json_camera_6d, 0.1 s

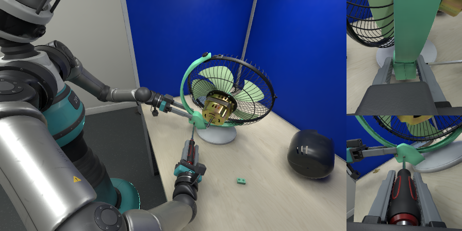R 69 115 602, 19 -57 80, 85 50 16, 30. L 77 -11 729, 93 36 5, -18 58 -80, 38. Camera 507, -3 -81 -58
{"right": {"position": [0.069, 0.115, 0.602], "rotation": [0.489, -0.654, -0.577, 0.852, 0.500, 0.156], "gripper": 0.030}, "left": {"position": [0.077, -0.011, 0.729], "rotation": [0.316, -0.734, -0.601, -0.176, 0.577, -0.797], "gripper": 0.038}}

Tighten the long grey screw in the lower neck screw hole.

{"right": {"position": [0.070, 0.111, 0.605], "rotation": [0.791, -0.393, -0.469, 0.579, 0.729, 0.364], "gripper": 0.000}, "left": {"position": [0.076, -0.009, 0.725], "rotation": [0.313, -0.735, -0.601, -0.179, 0.576, -0.797], "gripper": 0.026}}
